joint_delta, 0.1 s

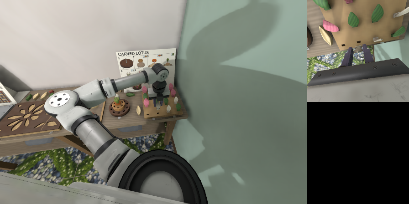R joints -68 96 86 122 83 90 108, 646 48 905, 0 0 -100, 32 -95 0, 29. Torso joints 602. Base. Camera 247 12 1390, 64 11 -76, 16 -99 0

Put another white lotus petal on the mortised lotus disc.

R463532447459435541502499 B500500500
